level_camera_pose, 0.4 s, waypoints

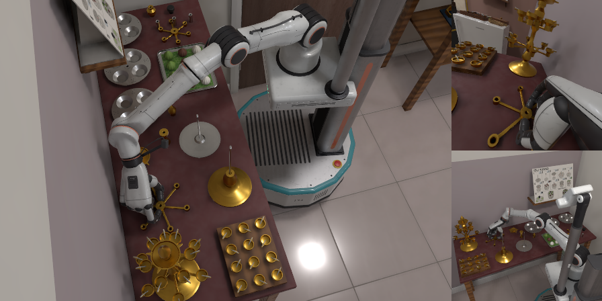R -220 1359 512, 30 95 -6, -8 -4 -100, 15, tips 24 39 154, 25 88 157, 9 62 91, -14 58 81, -30 58 74. Base. Camera 1358, 0 88 47, 100 0 0
R445840378530595494492496400015t500500500i500500500m500500500r500500500l500500500 B500500500

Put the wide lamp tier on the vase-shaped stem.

R446834378531595494492496400000t502517494i503485493m500501499r499502499l500501498
